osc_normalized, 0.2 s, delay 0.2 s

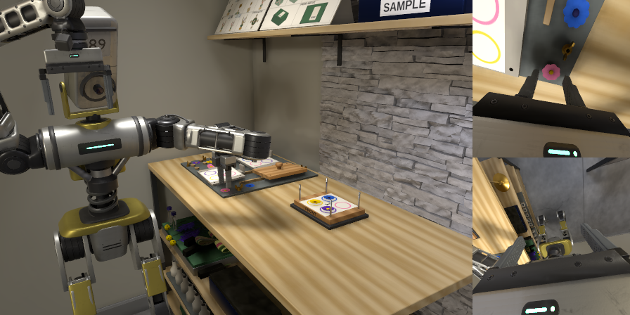R 337 -52 452, 0 0 -100, 0 -100 0, 110. L -32 456 46, 0 0 -100, 100 5 0, 48. Base. Camera 1220 -124 571, -85 43 -29, 46 89 -4

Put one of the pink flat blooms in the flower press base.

[0.000, 0.000, 0.000, 0.000, 0.000, 0.000, -1.00, 0.000, -0.001, -0.013, 0.000, 0.000, 0.000, 0.13, 0.000, 0.000, 0.000]
